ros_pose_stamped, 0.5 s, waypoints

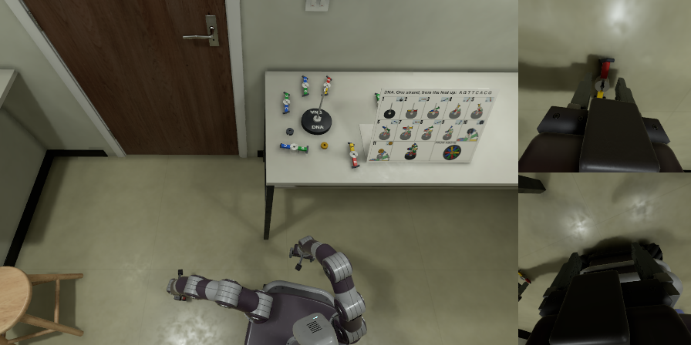R 348 29 282, 0 0 -100, 0 -100 0, 94. L 79 609 56, 0 0 -100, -3 100 0, 45. Base. Camera -94 164 1909, 47 9 -88, 21 -98 1
right_pose: {position: {x: 0.3482, y: 0.0285, z: 0.2824}, orientation: {x: 1.000, y: 0.000, z: -0.001, w: 0.001}}
right_gripper: {position: 0.0940}
left_pose: {position: {x: 0.0793, y: 0.6086, z: 0.0556}, orientation: {x: -0.013, y: 1.000, z: -0.001, w: 0.000}}
left_gripper: {position: 0.0447}
base: {forward: 0.0000, left: 0.0000, turn_left: 0.000}

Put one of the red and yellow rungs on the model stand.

right_pose: {position: {x: 0.3484, y: 0.0286, z: 0.2822}, orientation: {x: 1.000, y: 0.000, z: 0.000, w: 0.001}}
left_pose: {position: {x: 0.0720, y: 0.6066, z: 0.0175}, orientation: {x: -0.016, y: 1.000, z: -0.001, w: -0.001}}
base: {forward: 0.0000, left: -0.0001, turn_left: 0.000}
